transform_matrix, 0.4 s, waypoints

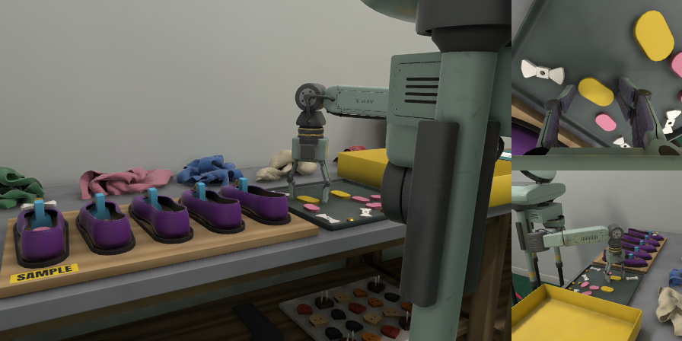R 687 -125 856, 0 0 -100, -70 -72 0, 71. Base. Camera -140 474 1131, 86 -46 -21, -47 -88 1
matrix: 0.715 -0.699 -0.001 0.687 -0.699 -0.715 0.000 -0.125 -0.001 0.001 -1.000 0.856; gripper: 0.071
base: 0.000 0.000 0.000

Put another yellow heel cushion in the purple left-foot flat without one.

matrix: 0.239 -0.971 -0.001 0.685 -0.971 -0.239 0.000 -0.123 0.000 0.001 -1.000 0.856; gripper: 0.061
